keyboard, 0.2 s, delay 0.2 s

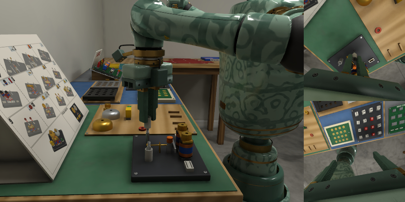R 91 -37 1145, 0 100 0, -6 0 100, 110. L -7 183 529, 0 100 0, 73 1 68, 15. Base. Camera 266, 0 27 96, 100 -1 0

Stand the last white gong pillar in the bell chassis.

L> f9 x5
